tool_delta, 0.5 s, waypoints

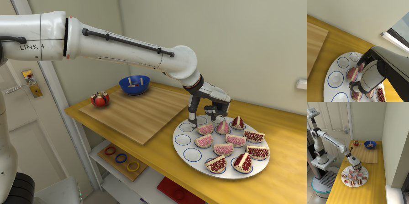R 170 385 521, -1 100 0, 90 0 44, 48, tips 21 19 177, 22 114 178, 9 62 105, -13 56 91, -30 56 84. Base. Camera 452, -4 48 88, 100 9 0

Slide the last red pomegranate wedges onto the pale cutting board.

R503498488500500500501t500500500i500501500m500500500r499502502l501500501 B500500500
